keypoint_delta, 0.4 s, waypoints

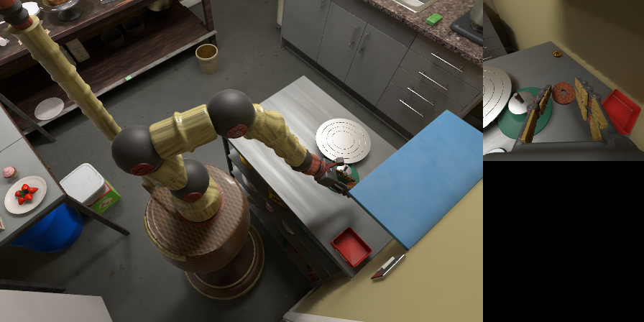R 379 1006 418, 80 59 -13, -5 -16 -99, 54. Base. Camera 1146, -5 88 47, 100 6 0

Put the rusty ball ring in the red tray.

R496521408491500523515500542
